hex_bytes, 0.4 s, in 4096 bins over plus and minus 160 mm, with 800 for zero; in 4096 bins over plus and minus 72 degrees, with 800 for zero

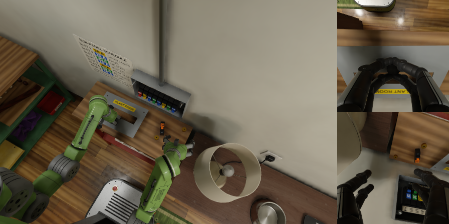R 90 858 204, 26 82 51, -96 16 23, 91, tips 18 -53 147, 18 53 147, -18 54 147, -18 -53 147. L -274 1047 384, 5 99 9, -89 0 45, 0, tips 20 3 144, 18 -6 145, -18 -5 143, -18 6 144. Base. Camera 1972, 4 92 39, 100 -4 0

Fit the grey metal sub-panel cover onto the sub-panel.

7FC80280480080080047C80080080080080080080080080080080080085F7D075280371780EFFF800800800800800800800800800800800800800800800
